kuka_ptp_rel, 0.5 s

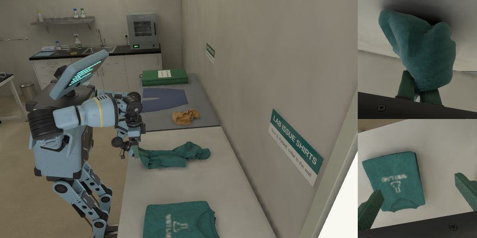R joints -10 135 31 100 130 -83 29, 425 -347 426, 0 0 -100, 0 100 0, 110. L joints 98 4 -134 117 -164 95 -42, 416 39 85, 85 0 -52, 0 100 -1, 9. Torso joints 494. Base. Camera 554 -1188 1042, 6 86 -50, 100 -9 -3

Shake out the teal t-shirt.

R: PTP_REL {A1 -0.16, A2 0.02, A3 -0.04, A4 0.01, A5 -0.01, A6 0.09, A7 -0.01}
L: PTP_REL {A1 -0.98, A2 -0.84, A3 -0.72, A4 0.05, A5 -0.06, A6 0.83, A7 0.86}
L: GRIP(4.1)
